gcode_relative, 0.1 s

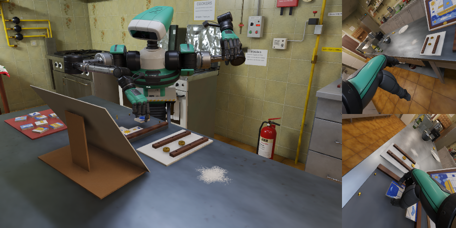R 539 -37 65, 1 1 -100, 72 69 1, 31, tips 16 13 125, 15 73 125, 6 45 63, -10 42 56, -22 42 51. L 379 366 307, 16 0 -99, -99 0 -16, 96, tips 15 12 123, 21 -106 124, 4 -106 125, -13 -107 122, -28 -104 102. Base. Camera 1627 68 468, -94 2 -34, 3 100 -1

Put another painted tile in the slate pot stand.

T1 G91 G1 X2.1 Y0.5 Z-8.1 A0.7 B0.3 C0.0 S15.3
